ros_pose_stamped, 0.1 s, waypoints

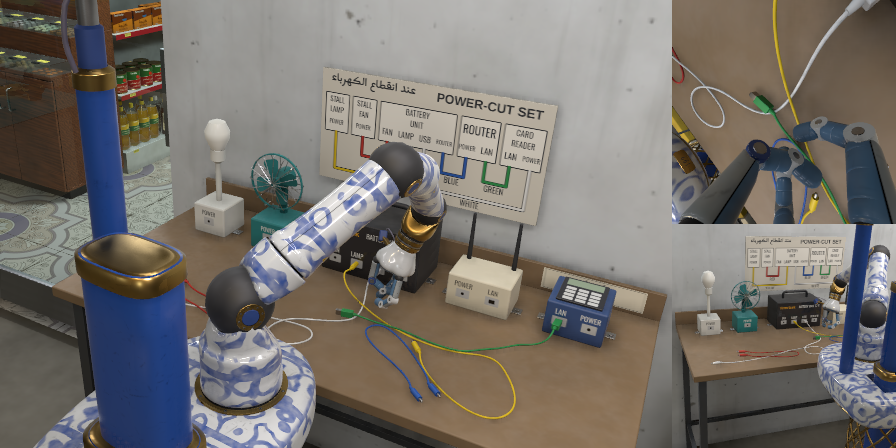R 520 -15 50, -22 34 -91, 33 -86 -40, 29, tips 0 28 102, 17 10 132, -17 10 133. Base. Camera -720 -619 894, 78 45 -43, 52 -86 4
pose: {position: {x: 0.5197, y: -0.0152, z: 0.0505}, orientation: {x: -0.960, y: -0.186, z: 0.078, w: 0.194}}
gripper: {position: 0.0286}
thumb: {thumb_x: 0.0000, thumb_y: 0.0280, thumb_z: 0.1020}
index: {index_x: 0.0168, index_y: 0.0098, index_z: 0.1324}
middle: {middle_x: -0.0169, middle_y: 0.0098, middle_z: 0.1328}
base: {forward: 0.0000, left: 0.0000, turn_left: 0.000}

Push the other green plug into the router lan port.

pose: {position: {x: 0.5186, y: -0.0041, z: 0.0534}, orientation: {x: -0.967, y: -0.126, z: 0.096, w: 0.198}}
gripper: {position: 0.0276}
thumb: {thumb_x: 0.0000, thumb_y: 0.0280, thumb_z: 0.1000}
index: {index_x: 0.0164, index_y: 0.0100, index_z: 0.1325}
middle: {middle_x: -0.0168, middle_y: 0.0097, middle_z: 0.1328}
base: {forward: -0.0001, left: -0.0003, turn_left: 0.000}
